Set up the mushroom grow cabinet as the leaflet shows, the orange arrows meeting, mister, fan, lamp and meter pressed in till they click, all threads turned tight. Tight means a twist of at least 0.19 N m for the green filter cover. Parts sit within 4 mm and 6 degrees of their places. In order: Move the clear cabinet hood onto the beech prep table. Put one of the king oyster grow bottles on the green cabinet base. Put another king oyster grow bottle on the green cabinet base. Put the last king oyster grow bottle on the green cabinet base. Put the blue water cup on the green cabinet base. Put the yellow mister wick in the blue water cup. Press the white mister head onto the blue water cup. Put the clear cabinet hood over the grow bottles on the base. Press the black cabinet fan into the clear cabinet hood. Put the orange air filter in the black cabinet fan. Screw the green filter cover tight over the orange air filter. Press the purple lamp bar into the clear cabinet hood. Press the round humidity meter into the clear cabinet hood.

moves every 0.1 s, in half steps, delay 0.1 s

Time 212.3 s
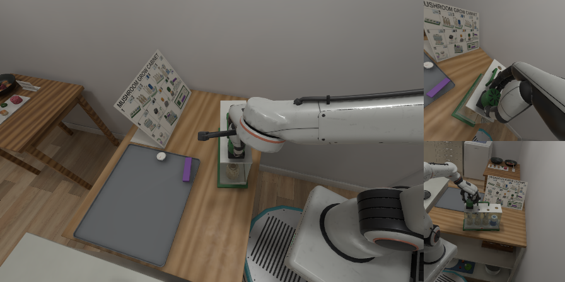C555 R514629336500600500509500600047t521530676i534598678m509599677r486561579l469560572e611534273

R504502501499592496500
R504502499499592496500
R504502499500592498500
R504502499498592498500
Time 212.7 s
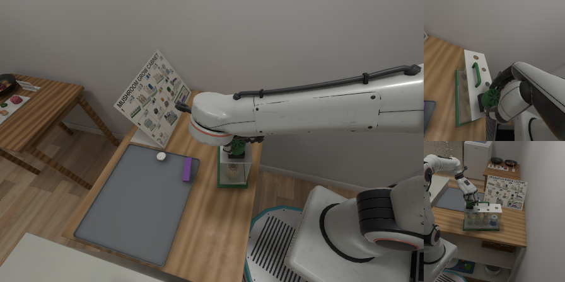C555 R515629337500600501576499565047t521530676i534598678m509599678r486561579l469560572e585535281

R504502497498592498500
R504502497498592498500
R503502495498592498500
R503502495496594501500
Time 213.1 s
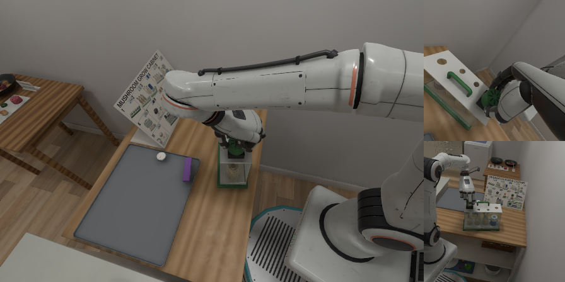C555 R515629336500600502599500511047t521530676i534598678m509599677r486561579l469560572e574538287

R503502495496592501500
R503502495498590500500
R501502494498590502500
R501500494496580503500
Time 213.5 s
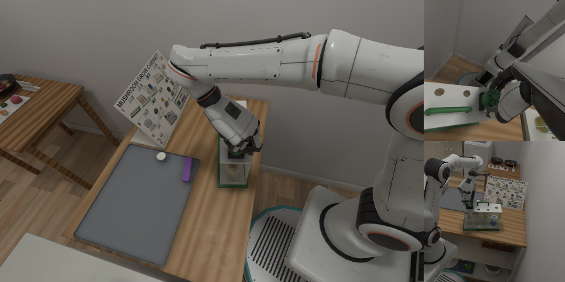C555 R515629336502600502578500438047t519530676i534597678m509600677r486561579l469560572e569542297

R501500496496564503500
R499500496496540503500
Rt509525495m500487496
Rt513525495
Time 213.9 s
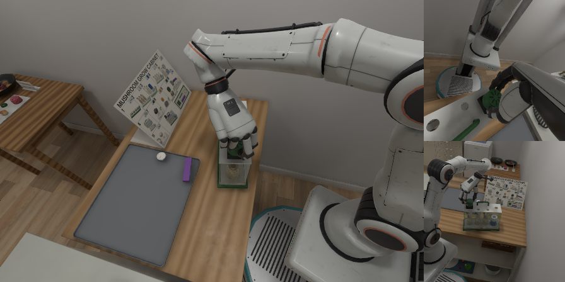C555 R515629336502600501549500413046t513530676i534596678m509601678r486561579l469560572e571542299

hold
R501500496498504502500t514526495
R501500496500518502500
R499500496500532502500t515526495
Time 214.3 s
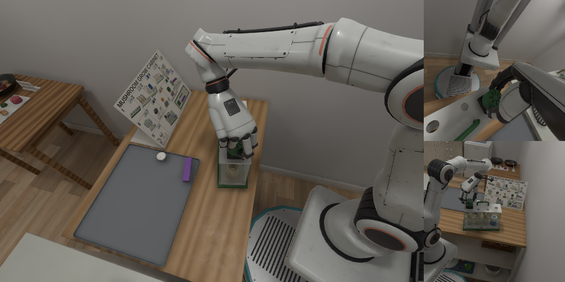C555 R515630336501600500549500413046t514530676i534596678m510600678r486561579l469560572e572542299

R499500496498538502500t516526495m498486496
R497500496498536502500t518526494
R500500498498526502500
Rt520526495
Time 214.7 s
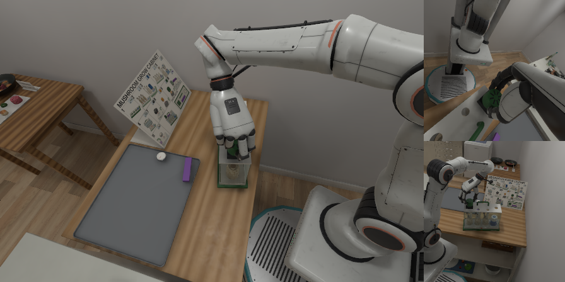C555 R515630336502600501529500404046t512530676i535595678m509601678r486561579l469560572e574541299

Rt521527495
hold
Rt523531492i496487496m499484495
R502506498t523537490i496484495m499482494
R502512498t524538490i495483495
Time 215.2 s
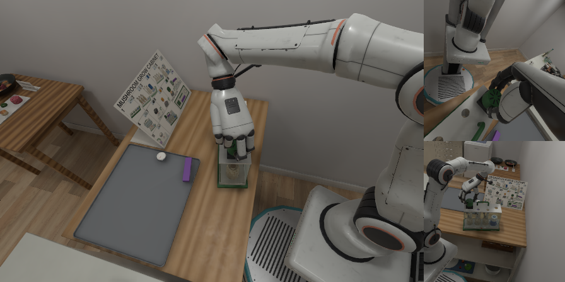C555 R514630336501600500526500404046t513530676i535595677m508600678r486561579l469560572e575541299

R502518498t524538489
R502524498t525538489
R500530498t510537491i497485496m500483495
R500534500
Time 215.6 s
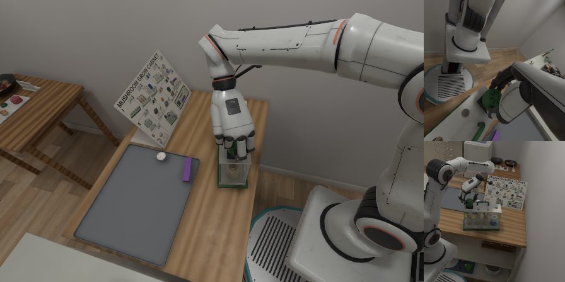C555 R514630335500600501526501404046t514530676i535595677m508599677r486561579l469560572e575540299

R502534500
hold
R500532500
hold
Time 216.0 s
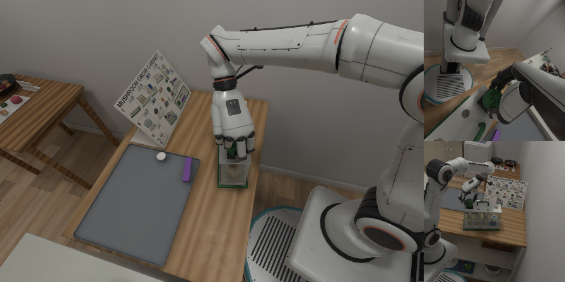C555 R515631335500600501524501403045t511530675i535594677m509599676r486561579l469560572e575540299

Rt510528495i497489498m500488497
R500524500t503510499i499496499m500496499
R500518500t500499500i500501500m500501500
R500510500t500499500
R500500500t501499500i500502500m500502500
R500492500500500500500t501498500i500502500m500502500
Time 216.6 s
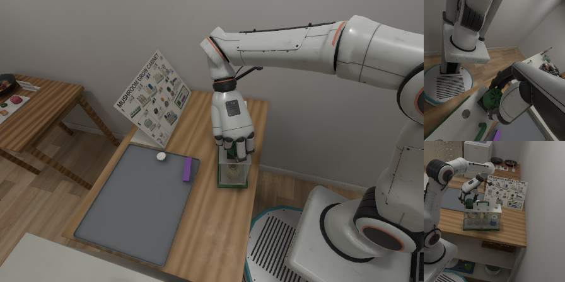C555 R515632335501600500524500403049t510528675i535596677m509600676r486561579l469560572e575541299

Rt502495500i500508500m500506500r500499502l500499502
R502498500t506491501i499516501m500511501l500500504
Rt508494501m500509501r500497508l500498505
Rt507498501i499508501r500498505l501497508
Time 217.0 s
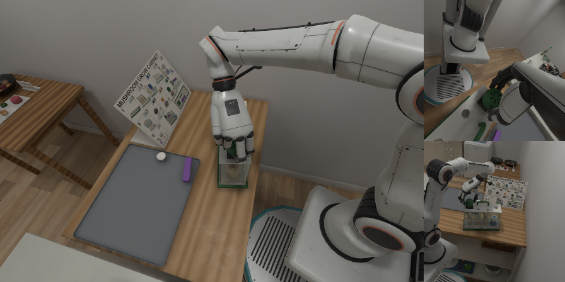C555 R514631335501600500524500403061t513523676i535605677m509607677r486560581l468559574e575541299

Rt505501500i499501500r500496506l501498505
Rr500497505l500500504
Rl501500502
R502486500r500500503l501500502
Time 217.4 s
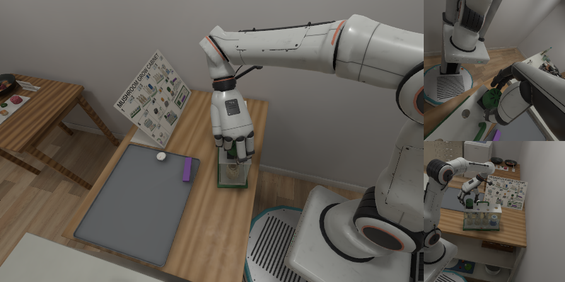C555 R514631335501600500524500403070t520521676i534612678m509612677r486556589l469557581e575541299

R502464500r500501502
R502450500r500501502l500499502
R502450498
R502462498r500501502
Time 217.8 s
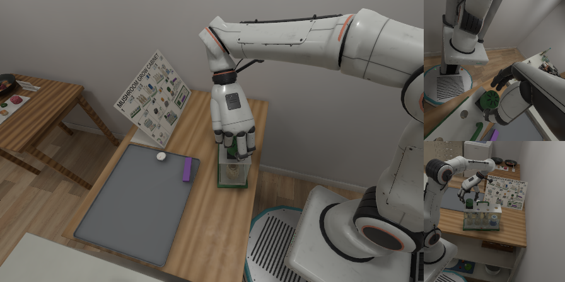C555 R514625335500600500524500403070t521521676i534612678m509612678r486556592l470556583e576540298

Rl501500501
hold
hold
hold
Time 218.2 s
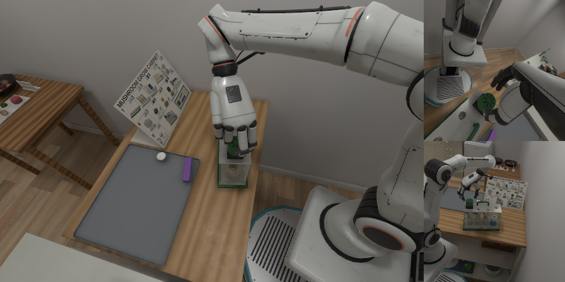C555 R514620335500600500524500403070t521521676i534612678m509612678r486557594l470556585e577540298

R502498500t501499501i500502501m500499500
Rt500491502i497511502m499487496
Rt500479502i493523502m498464473
Rt500470499i491525499m499454446
Rt501475497i492520497m501466439
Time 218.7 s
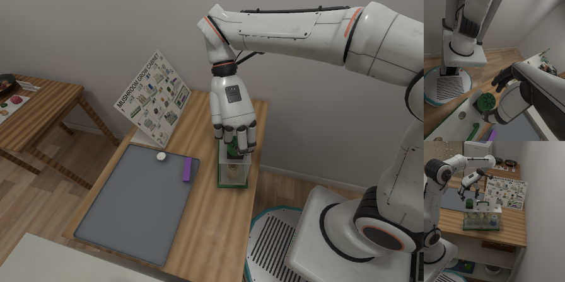C555 R514620335501600500524500403077t521511678i531625680m508595670r486557594l470556585e576540298

Rt501484497i494514496m502487463
Rm501496485
Rm500500492
Rt500499500
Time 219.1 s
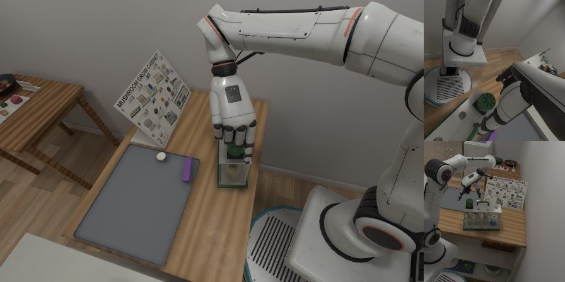C555 R514620335501600500524500403098t522485675i522648676m509562612r486557594l470556585e576540298

R495506493500496498500t500510502i500495502
R480520479499488496500t500512501i500489502
R464534463501478492500t500514501
R452546451502470488500i500490500
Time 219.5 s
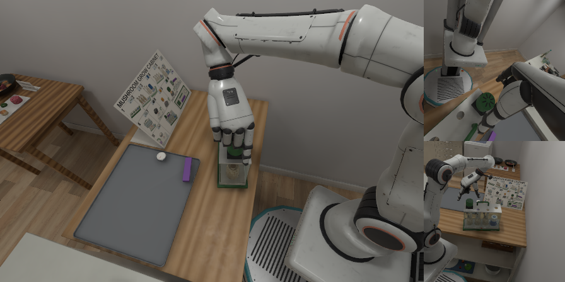C555 R511623332503600500530499405086t522493676i522640678m508562605r486557594l470556585e572541298

R447552444502466488500i500489500
R444552442502466488500i500489500
R446550442502466488500t500501498i500488500
R447550444504466489500t500508500i500489500
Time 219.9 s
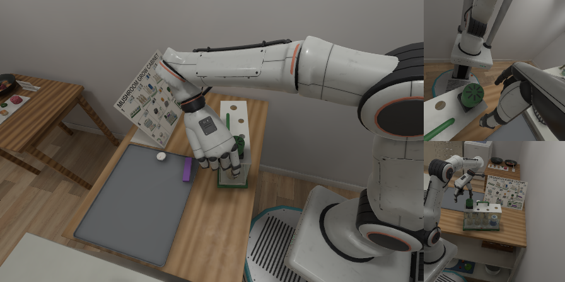C555 R502633322512599503550497414073t522500677i522628678m508562605r486557594l470556585e561546298

R448552441505464491500t500511500i500489500
R449552443505466491500t500511500i500488500
R447552458505466491500t500510500i500488500
R445554482507466491500t500510500i500495500
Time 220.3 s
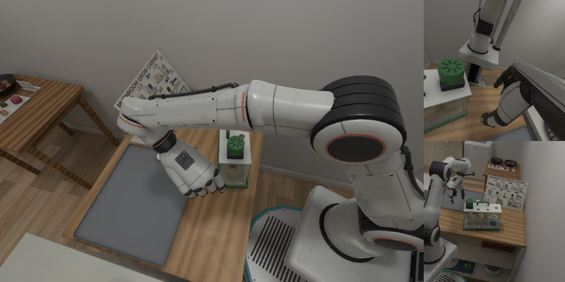C555 R490644310520597511571494429056t522510677i522614678m508562605r486557594l470556585e545555294

R445552513507466491500t500510500i500495500
R447550537507466493500t500510500
R447552551509466493500t500499500i500498500
R449550552511466492500t500507499i500489498m500500498r500500498l500500498
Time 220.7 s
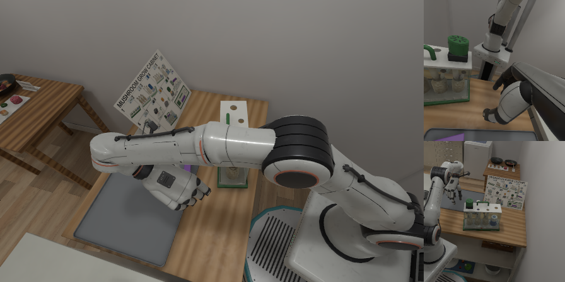C555 R476657312523595522587489452039t522524677i522606678m508562605r486557594l470556585e526575291

R447552553511464494500t499502500i499499500m500500501r499500500l500499500
R447550551512464496500t499506500m500500501
R449548550514464496500t500508499i500496499m501500500r500500499l500500499
R449546550514464496500t500502500i500501500m500501500r500501500l500501500
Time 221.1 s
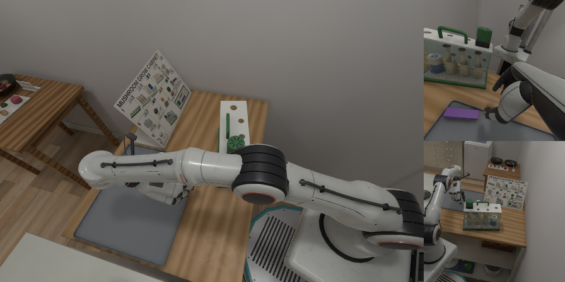C555 R465669324522591535596486475034t521527677i521604678m509561605r486557594l470555585e517595289

R452540546512468498500
R461530538510476498500m500500501r500500501l501500501
R474518528506484501500
R488506514504492501500
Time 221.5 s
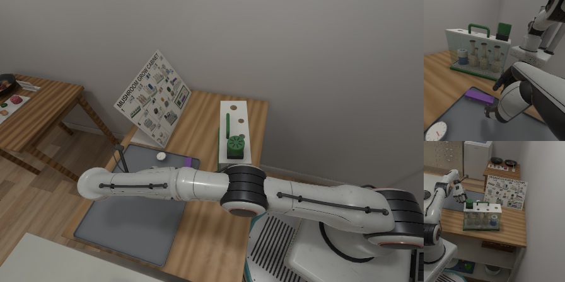C555 R456677332517588544598484493033t521529677i522604678m509562605r486557594l470556585e513607288

hold
hold
hold
hold
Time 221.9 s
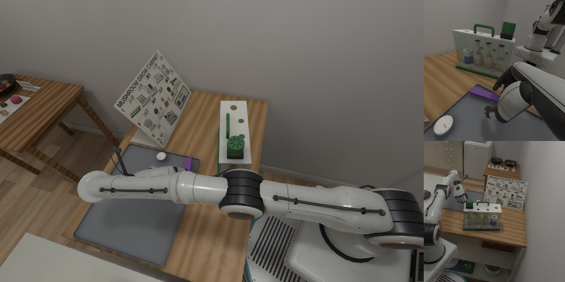C555 R454678333516587546599484496033t521528677i522605678m509562605r486557594l470556585e513610288

hold
R505496503
hold
hold
hold
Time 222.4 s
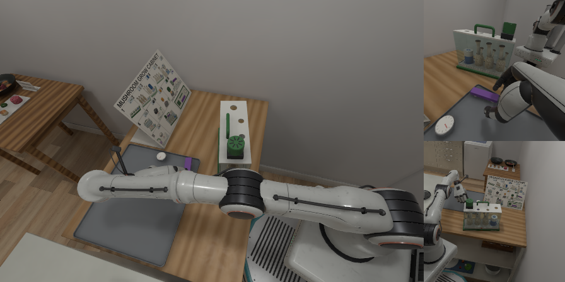C555 R454678334515587546599485496033t521528677i522605678m509562605r486557594l470556585e513610288

R519504515t500503500i500498500
R535512531t500507499i500494499m500500498r500500498l500500498
R543522540498500502500t500503500i500498500m499500500r499500500l500500499
R547534539t500499500r500500501l500500501
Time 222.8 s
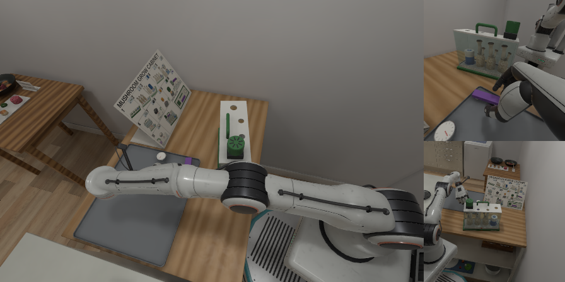C555 R459680338515587546599485496027t521533676i522601678m509562604r486557593l470556584e514604289

R539540530m500500501r500500501l500500501
R521540515498500500500
R504528501
R502512500
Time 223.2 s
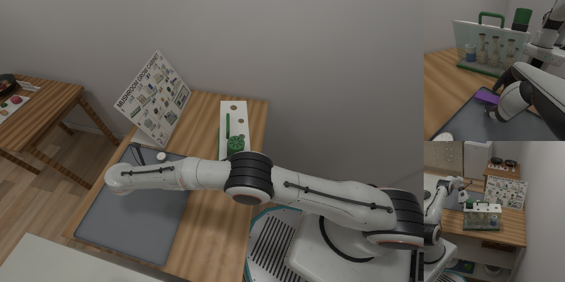C555 R465689343515588546599485496030t521530677i522602678m509562605r486557594l470556585e516599293

hold
hold
hold
Rt500503500i499497500
Rt500506500i499495500
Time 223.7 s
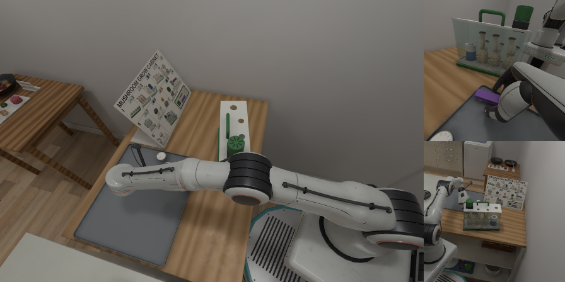C555 R464690343515588546599485496030t521530677i522602678m509562605r486557594l470556585e516600293

Ri500495500
Rt500505500i500494500
Rt500504500i500494500
Rt500504500i500494500
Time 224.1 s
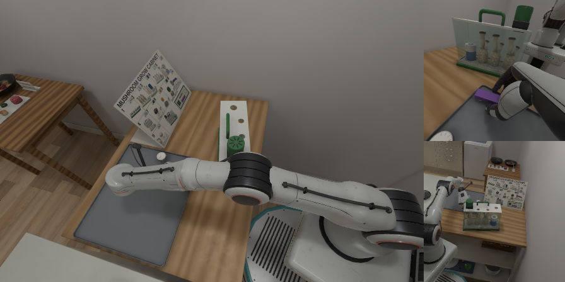C555 R464690343515588545599485496021t521537677i521597678m509561605r486557594l470556585e516600293

Rt500504500i500494500
Rt500504500i500494500
Rt500504500i500494500
Rt499500500i500498500
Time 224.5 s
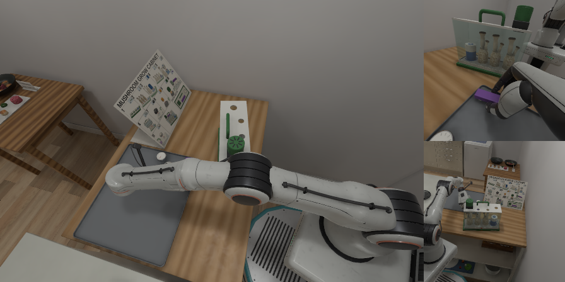C555 R464690343515588545599485496014t522541677i522590679m509561605r486557594l470556585e516600293

Rt500505499i501493498m500500499r500500499l501500499
Rt501511497i502488496m500500496r500500496l501500496
Rt501516496i502485495m500500495
Ri502487496m500500495r500500496l501501496
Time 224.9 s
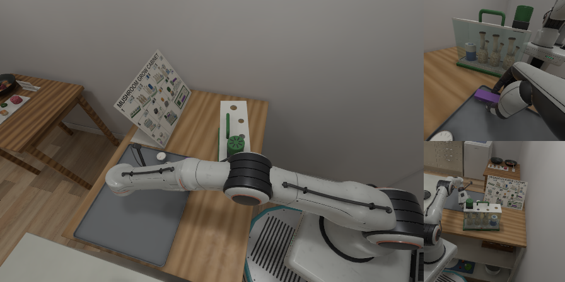C555 R464690343515588545599485496012t521541677i522587678m509562603r486557591l470556582e516600293

Rt501517496i502486496m500500495r500500496l501501496
Rm500500496r500500496
Rm500500496r500501496l500501497
Rt502516496m500500496r500501496l500501497
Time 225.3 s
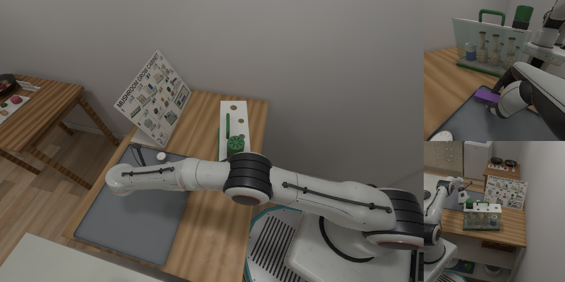C555 R464690343515588546599485496011t521542677i522588678m509562597r486557586l470557578e516600293

hold
Rm500500496r500501496l500501497
R504498499m500500496l500501497
hold
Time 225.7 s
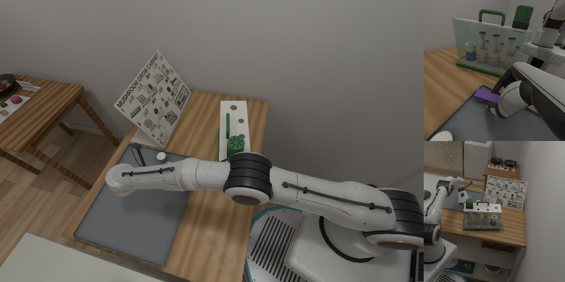C555 R464690343515588545599485496012t521542677i522588678m510562592r486558581l469558574e516600293

Rm500501498r499502498l500501498
R502498500
hold
R502484500500496500500m499501499r499502499
R504454499500490500500
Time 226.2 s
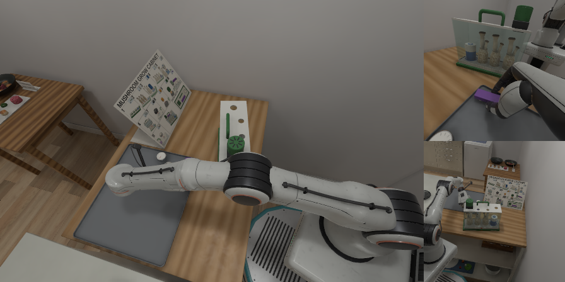C555 R464690343515588546599485497012t521542677i522588678m510563590r486560580l469560572e516600293

R506426499500482500500
R508414501500472500500
R508412499500464500500
R508412499500462500500
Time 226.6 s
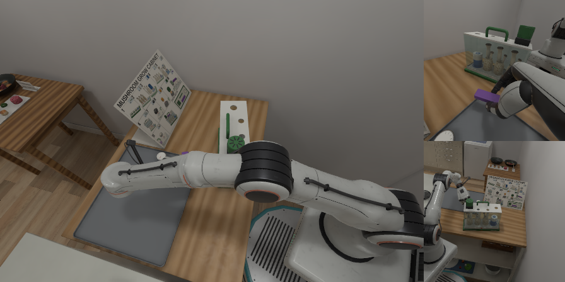C555 R465675343506588547598486514012t521542677i522588678m509564589r485561579l469560572e521585290

R508418499500464500500
R506420501502464498500
R508418501502462498500
R508418501500464500500
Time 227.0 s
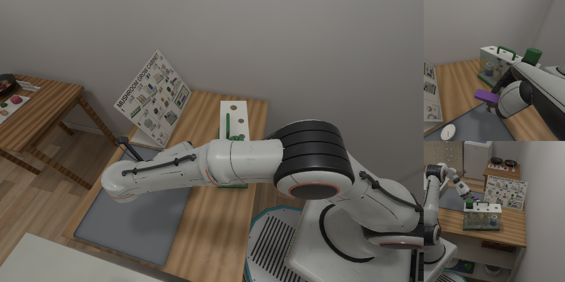C555 R465657343492588547590486541012t521542677i522588678m509564589r485561579l469560572e533565285

R508418501500464500500
R507418503502462500500
R507420503502462500500
R507420503500464500500
